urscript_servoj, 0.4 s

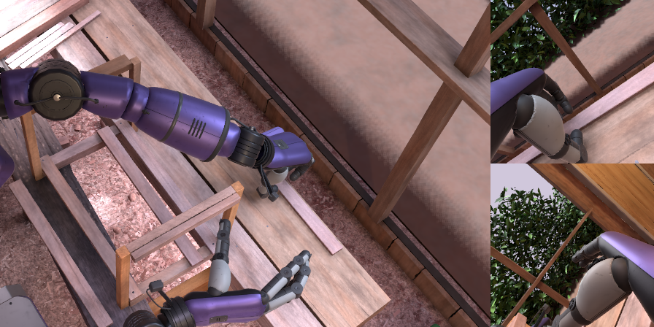R joints 14 27 -18 137 -27 -57 133, 784 -315 256, 87 50 -1, 50 -86 4, 168, tips 26 -19 216, 37 182 218, 7 183 219, -22 184 213, -49 181 180. L joints 108 -18 -142 38 102 -41 65, 1056 -119 16, 7 0 -100, -100 0 -7, 26, tips 29 -45 196, 29 -119 198, 11 -76 129, -17 -70 116, -37 -69 104. Torso joints 284. Camera 176 -742 1644, 42 37 -83, 79 -59 13
servoj([0.2453, 0.4712, -0.3145, 2.3884, -0.4768, -0.9878, 2.3156]) # right
rq_move(0) # right
set_thumb([0.026, -0.019, 0.216]) # right
set_index([0.037, 0.182, 0.218]) # right
set_middle([0.007, 0.183, 0.219]) # right
set_ring([-0.022, 0.184, 0.213]) # right
set_little([-0.049, 0.181, 0.180]) # right
servoj([1.8808, -0.3192, -2.4846, 0.6567, 1.7782, -0.7207, 1.1430]) # left
rq_move(216) # left
set_thumb([0.029, -0.045, 0.196]) # left
set_index([0.029, -0.119, 0.198]) # left
set_middle([0.011, -0.076, 0.129]) # left
set_ring([-0.017, -0.070, 0.116]) # left
set_little([-0.037, -0.069, 0.104]) # left
set_torso([0.284])

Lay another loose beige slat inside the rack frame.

set_thumb([0.026, -0.018, 0.216]) # right
servoj([1.8614, -0.3246, -2.4923, 0.6456, 1.7571, -0.7125, 1.1584]) # left
rq_move(217) # left
set_thumb([0.029, -0.047, 0.196]) # left
set_index([0.029, -0.117, 0.198]) # left
set_little([-0.037, -0.068, 0.104]) # left
